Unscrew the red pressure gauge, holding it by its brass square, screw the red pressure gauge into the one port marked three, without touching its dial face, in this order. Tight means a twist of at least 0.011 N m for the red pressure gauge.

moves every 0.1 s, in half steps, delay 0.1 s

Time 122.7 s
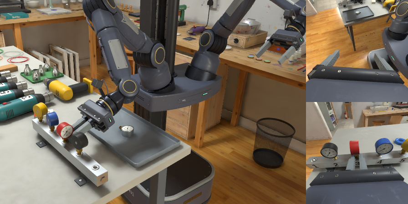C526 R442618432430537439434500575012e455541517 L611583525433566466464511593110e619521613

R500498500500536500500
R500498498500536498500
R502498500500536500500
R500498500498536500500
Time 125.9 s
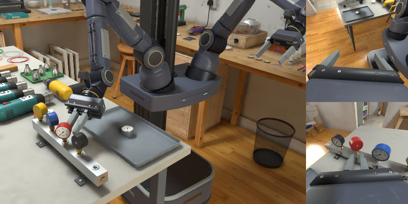C526 R443617438477537410403500525017e448533538 L611583525433566467464511593110e619521613

hold
hold
hold
R498496500500496500500
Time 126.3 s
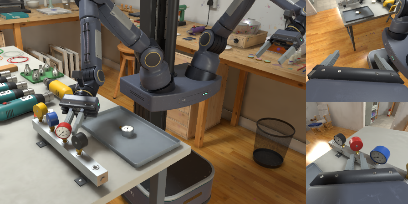C526 R442617438486537408401500515017e443536542 L611583525433566467464511593110e619521613

R497500492500484500500
R494502485500474500500e439554537
R492502485500480500500e446552530
R494500487e471532510
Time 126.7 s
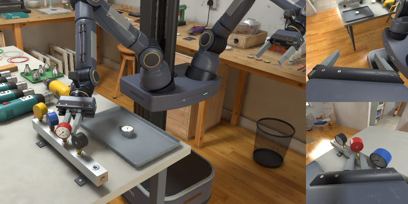C526 R442617436496537407400500505017e437541546 L611583525433566467464511593110e619521613

R503500490e488516498
R501500496500500500493e492510499
R500498500
hold
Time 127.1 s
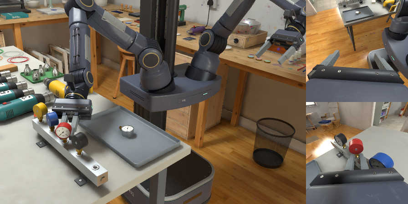C526 R441618433499537407400500501017e432546547 L611583525433566467464511593110e619521613

hold
hold
hold
hold
R502498502498508500497
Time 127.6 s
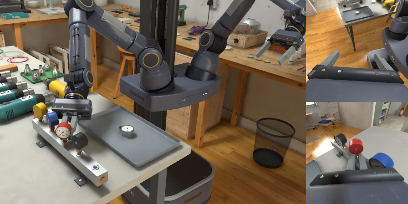C526 R441618433499537407400500501012e432546547 L611583525433566467464511593110e619521613

R502498502498518500500
R504498501500526500500
R504498501500534500500
R502496500500536500500
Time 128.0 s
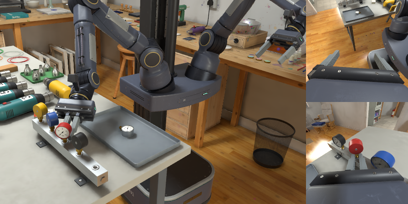C526 R441618433487537408401500513012e439540541 L611583525433566466464511593110e619521613

R502496500500536500500
R502496500500536500500
R502496500500536498500
R502496500498538498500
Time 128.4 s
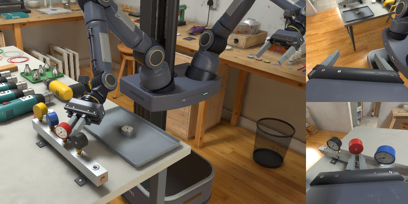C526 R442618433462537415409499541012e449536531 L611583525433566466464511593110e619521613

R502496500498536500500
R502496500500536500500
R502496500500536500500
R502496500498536500500
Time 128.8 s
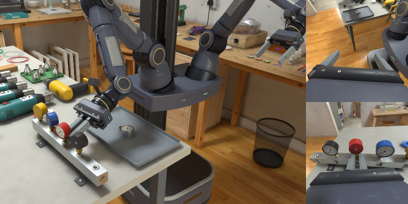C526 R442618433439537430424500565012e453539522 L611583525433566466464511593110e619521613

R500496498498536500500
R500496498498536500500
R500496498498536500500
R500496498498536500500
